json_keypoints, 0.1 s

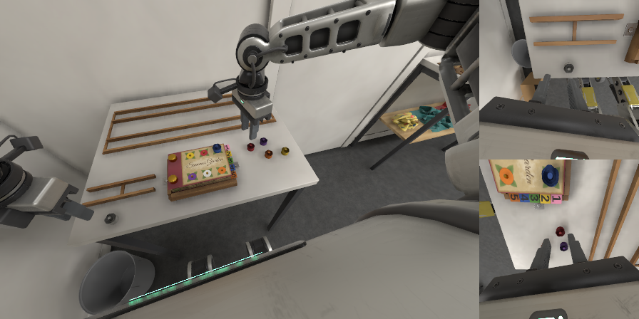R 422 -145 873, 0 0 -100, 98 21 0, 34. L 304 280 864, 0 0 -100, -29 -96 0, 34. Base. Head -17 55. Camera 109 -21 1204, 55 -17 -82, -29 -96 0
{"right": {"points": [421.2, -144.6, 992.6, 395.4, -150.8, 872.5, 448.1, -139.4, 872.7]}, "left": {"points": [304.0, 279.4, 983.7, 296.0, 253.8, 863.7, 311.5, 305.6, 863.8]}, "base": [0.0, 0.0, 0.000], "head": [-0.297, 0.960]}

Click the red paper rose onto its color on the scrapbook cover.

{"right": {"points": [422.4, -156.5, 992.5, 396.6, -162.9, 872.4, 449.3, -151.5, 872.6]}, "left": {"points": [304.0, 279.4, 983.6, 296.0, 253.8, 863.6, 311.5, 305.6, 863.7]}}
